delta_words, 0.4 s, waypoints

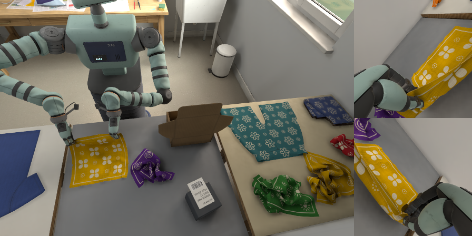R -452 819 445, 0 100 0, 31 0 -95, 0, tips 13 36 102, 18 47 104, 4 48 104. L -250 812 474, 0 100 0, -14 0 99, 0, tips 12 -36 105, 19 -43 106, 3 -40 107. Base. Camera 1704, 5 80 59, 100 -6 0

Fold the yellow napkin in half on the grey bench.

R left 1 near 1t500502499i500497499m500500500 L right 2 away 1t501487496i498508497m501505498 B500500500
